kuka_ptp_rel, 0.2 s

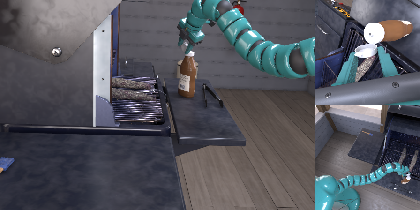R joints 22 21 21 17 5 -33 -90, 555 -777 221, 15 -60 -79, -57 60 -56, 39. Torso joints 774. Camera 775 859 543, -7 -94 -33, -100 5 6

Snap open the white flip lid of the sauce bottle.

PTP_REL {A1 -4.82, A2 0.21, A3 0.24, A4 -1.31, A5 -9.39, A6 1.10, A7 -2.78}
GRIP(29.2)
